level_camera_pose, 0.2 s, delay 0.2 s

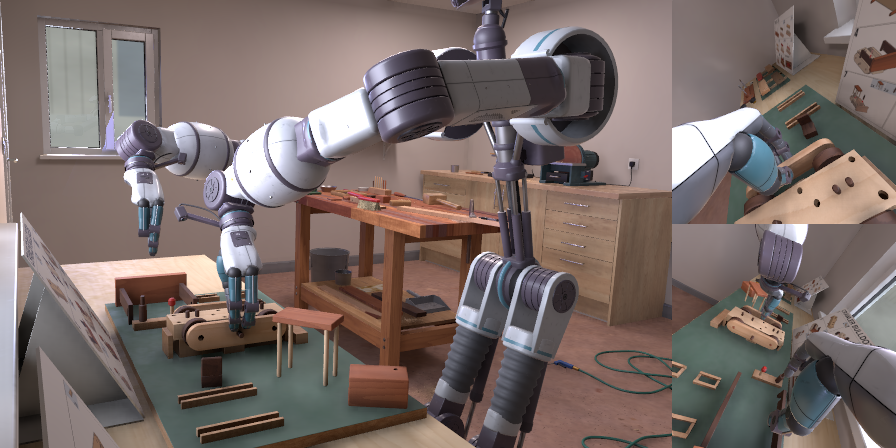R -401 258 1302, 2 100 -1, 30 -2 -95, 41, tips 22 16 153, 22 100 155, 9 54 93. L -171 344 1054, 2 100 -2, -43 3 90, 6, tips 22 -46 152, 33 -73 154, 9 -72 154. Base. Camera 437, 0 15 99, 100 -3 0
R400564575502600499530498405041t500500500i500500500m500500500 L457586514502600498457503590006t500500500i500500500m500500500 B500500500

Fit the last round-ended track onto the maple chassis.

L456586515502600498457503590000t502482494i499510497m499509496
